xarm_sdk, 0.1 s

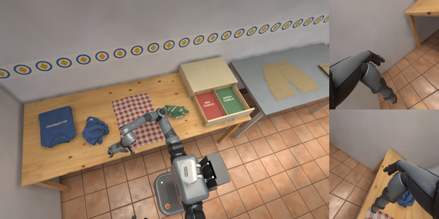R 477 -302 1040, 0 0 -100, 100 0 0, 96, tips 17 -13 122, 29 106 123, 6 107 125, -18 107 121. L 536 197 976, 0 0 -100, -100 0 0, 96, tips 17 13 122, 29 -106 123, 6 -107 125, -18 -107 121. Base. Camera 354 121 2379, -19 -46 -87, -96 25 8
right.set_servo_cartesian([477.2, -301.8, 1039.6, -179.9, 0.0, 90.0])
right.set_gripper_position(850)
right.move_thumb(16.8, -12.7, 121.9)
right.move_index(29.1, 106.0, 123.5)
right.move_middle(5.6, 107.0, 124.6)
right.move_ring(-18.0, 106.8, 121.1)
left.set_servo_cartesian([536.5, 196.8, 975.8, 179.8, 0.0, -90.0])
left.set_gripper_position(850)
left.move_thumb(16.8, 12.6, 122.0)
left.move_index(29.1, -106.0, 123.5)
left.move_middle(5.6, -106.9, 124.6)
left.move_ring(-18.0, -107.0, 121.0)
base.move(0.0, 0.0, 0.0)

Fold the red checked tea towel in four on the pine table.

right.set_servo_cartesian([475.4, -301.8, 1040.6, -180.0, 0.0, 90.0])
left.set_servo_cartesian([534.8, 196.9, 976.8, 180.0, 0.0, -90.0])
base.move(23.7, 0.0, 0.0)
